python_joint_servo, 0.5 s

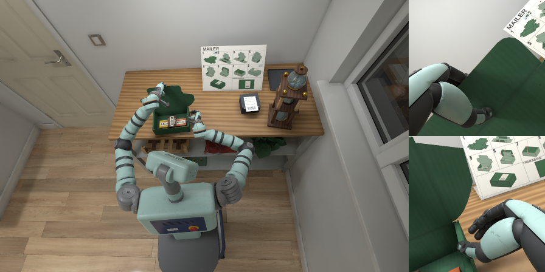R joints 67 43 -46 112 37 -88 160, 639 -56 927, 56 66 -50, 76 -65 0, 17, tips 19 25 104, 18 55 105, 4 55 105. L joints 91 37 -33 86 57 -90 68, 712 71 1092, 49 -9 -86, -85 15 -50, 18, tips 13 -25 104, 18 -55 105, 3 -56 105. Torso joints 146. Base. Camera -102 -179 2001, 47 4 -88, -7 -99 -8
right.servo_j([1.171, 0.745, -0.810, 1.954, 0.646, -1.541, 2.789])
right.gripper.move(0.017)
right.move_thumb(0.019, 0.025, 0.104)
right.move_index(0.018, 0.055, 0.105)
right.move_middle(0.004, 0.055, 0.105)
left.servo_j([1.586, 0.647, -0.581, 1.508, 0.993, -1.564, 1.184])
left.gripper.move(0.018)
left.move_thumb(0.013, -0.025, 0.104)
left.move_index(0.018, -0.055, 0.105)
left.move_middle(0.003, -0.056, 0.105)
torso.move(0.146)
base.move(0.000, 0.000, 0.000)

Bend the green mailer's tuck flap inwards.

right.servo_j([1.172, 0.742, -0.815, 1.946, 0.642, -1.537, 2.785])
right.gripper.move(0.019)
right.move_thumb(0.003, 0.023, 0.103)
right.move_index(0.017, 0.055, 0.105)
left.servo_j([1.377, 0.687, -0.594, 1.768, 0.514, -1.321, 1.299])
left.gripper.move(0.000)
left.move_thumb(0.014, -0.040, 0.099)
left.move_index(0.017, -0.046, 0.102)
left.move_middle(0.003, -0.050, 0.103)
